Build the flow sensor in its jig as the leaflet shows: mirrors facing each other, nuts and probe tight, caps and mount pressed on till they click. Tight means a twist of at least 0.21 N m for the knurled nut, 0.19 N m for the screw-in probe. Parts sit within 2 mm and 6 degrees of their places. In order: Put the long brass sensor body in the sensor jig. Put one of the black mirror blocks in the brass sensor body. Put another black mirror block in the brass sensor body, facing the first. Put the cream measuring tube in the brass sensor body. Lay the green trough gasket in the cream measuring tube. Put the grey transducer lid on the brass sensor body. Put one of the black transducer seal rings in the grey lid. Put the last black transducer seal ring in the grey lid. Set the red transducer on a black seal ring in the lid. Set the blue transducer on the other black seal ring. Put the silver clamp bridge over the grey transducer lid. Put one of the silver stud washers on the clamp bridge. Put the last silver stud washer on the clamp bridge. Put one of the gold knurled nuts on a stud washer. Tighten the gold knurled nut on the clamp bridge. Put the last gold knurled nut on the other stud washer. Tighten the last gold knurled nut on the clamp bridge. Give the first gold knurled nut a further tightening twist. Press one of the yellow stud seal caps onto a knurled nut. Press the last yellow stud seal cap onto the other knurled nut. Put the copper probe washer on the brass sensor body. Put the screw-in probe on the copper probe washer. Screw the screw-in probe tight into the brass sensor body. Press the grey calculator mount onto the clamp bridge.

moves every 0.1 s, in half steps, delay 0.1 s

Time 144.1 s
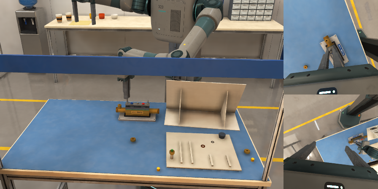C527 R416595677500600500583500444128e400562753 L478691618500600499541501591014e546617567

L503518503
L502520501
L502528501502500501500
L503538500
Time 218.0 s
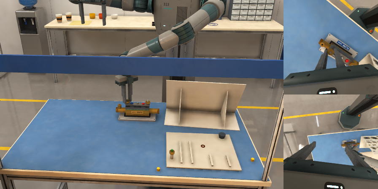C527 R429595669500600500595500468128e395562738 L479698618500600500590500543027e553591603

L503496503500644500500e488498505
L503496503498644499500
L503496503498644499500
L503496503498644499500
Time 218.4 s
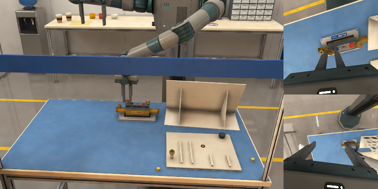C527 R430595669500600500595500468128e395562738 L478698618500600499592500460027e553590603

L503496503500642497500
L503496503500642497500
L503496503500642497500
L503496503500614500500
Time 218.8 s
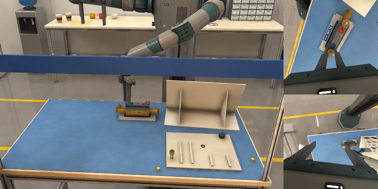C527 R429595669500600500595500468128e395562738 L478698618500600500532500405027e552591604

L503496503500568500500
L504496501500530500500
hold
hold
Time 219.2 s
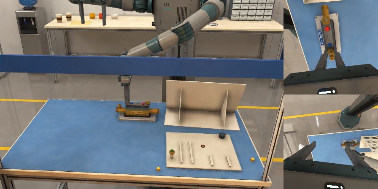C527 R429595669500600500595500468128e395562738 L478698618500600500491500400027e552591604

hold
L503496503500500500514
L503496503500500500507
hold
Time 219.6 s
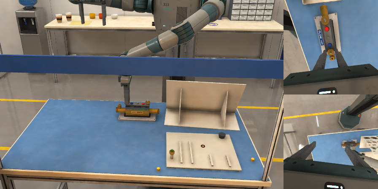C527 R430595669500600500595500468128e395562738 L478698619500600500491500400034e552591604

hold
L503498500500488500500
L503498500500448500500
L503498500499404502500
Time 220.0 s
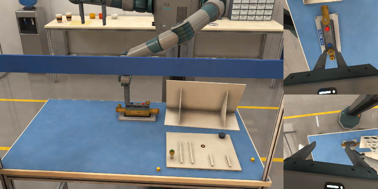C527 R430595669500600500595500468128e395562738 L478698618501600500500500400034e552591604

L503498503499374502500e495498503
L503498503499362502500
L503496503500358500500
L504498501500358500500
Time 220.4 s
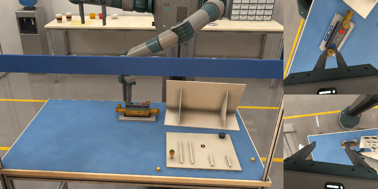C527 R430595669500600500595500468128e395562738 L479698618500600499570499429034e552590604

L502498501500358500500
L502498501499358502500
L503498503499358502500
L504498501499358502500
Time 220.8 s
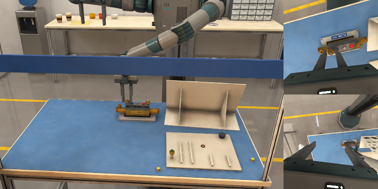C527 R430595669500600500595500468128e395562738 L478698618501600499600499505034e552591604

L504498501500358503500e496500502
L503496500500358503500
L502496501499358502500
L503498503500358500500
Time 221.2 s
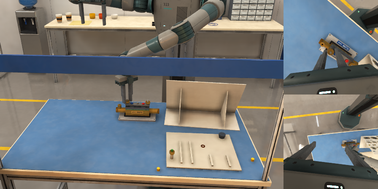C527 R430595669500600500595500468128e395562738 L478698618500600499563500578034e552590604

L503498503500358500500
L503498503500356500500
L503498500499356502500
L503498500499358502500
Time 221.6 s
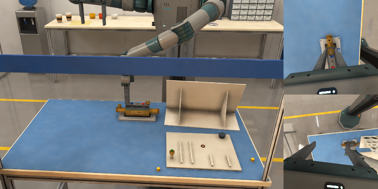C527 R430595669500600500595500468128e395562738 L478698618501600500483500599034e552591604

L504498501499358502500e499500502
L503498503499358502500
L503498503499358502500
L502498501500358500500
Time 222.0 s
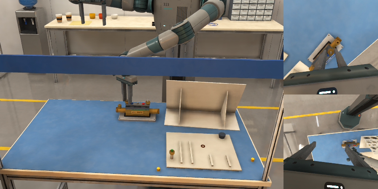C527 R430595669500600500595500468128e395562738 L479698618500600499415501553034e553590604

L502498501500358500500
L503498500500358500500
L503496503499358502500e495498503
L503496503499358502500
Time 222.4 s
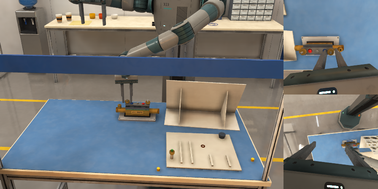C527 R430595669500600500595500468128e395562738 L478698618500600500404500472034e553591603

L503496503499360502500
L503500503500394500500
L503500500500440500488
L503500500
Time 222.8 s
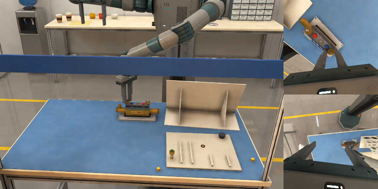C527 R430595669500600500595500468128e395562738 L478698618500600499441500420027e553591604

hold
hold
L504500501500504500494
L504500501500538500500
L504498501500584500500
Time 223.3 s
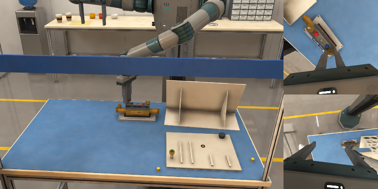C527 R430595669500600500595500468128e395562738 L478698618500600499441500419027e553591604

L504498501500620500500
L504498501500636500500
L503498500500640500500
L502498501500642500500
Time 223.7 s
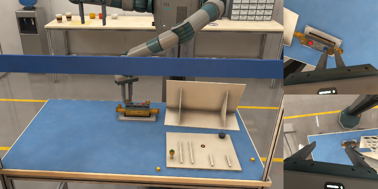C527 R429595669500600500595500468128e395562738 L478698618500600499403500474027e553591603

L502498501501644498500e492500506
L502498501501644498500
L502498501498642499500
L503498500500642500500
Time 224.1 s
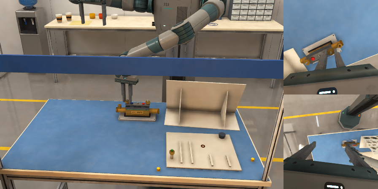C527 R430595669500600500595500468128e395562738 L479698618500600500417500555027e553591604

L503498500500642500500
L503498500500644500500
L502498501500644500500
L502498501500644500500
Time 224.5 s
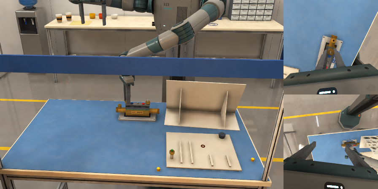C527 R430595669500600500595500468128e395562738 L479698618500600500486500599027e553591604

L502498501500642500500
L502498501500642500500e497498503
L502498501500642500500
L503498503500642500500
